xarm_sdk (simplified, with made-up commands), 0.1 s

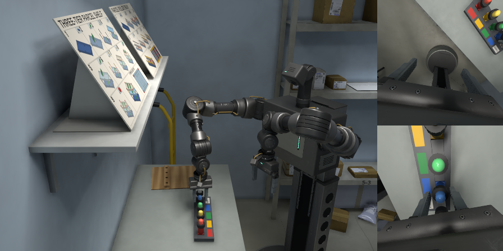R 500 -186 76, 0 0 -100, 93 -36 0, 47. L 369 117 286, 0 0 -100, 0 -100 0, 110. Base. Camera 1267 1041 1060, -46 -80 -37, -87 50 -1
right.set_servo_cartesian([500.1, -185.8, 76.4, 179.8, 0.2, 69.1])
right.set_gripper_position(362)
left.set_servo_cartesian([368.6, 117.2, 285.8, -180.0, 0.0, 0.1])
left.set_gripper_position(850)
base.move(0.0, 0.0, 0.0)

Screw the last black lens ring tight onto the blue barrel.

right.set_servo_cartesian([500.3, -185.6, 76.7, 180.1, 0.1, 99.6])
left.set_servo_cartesian([368.6, 117.3, 285.9, -180.0, 0.0, 0.1])
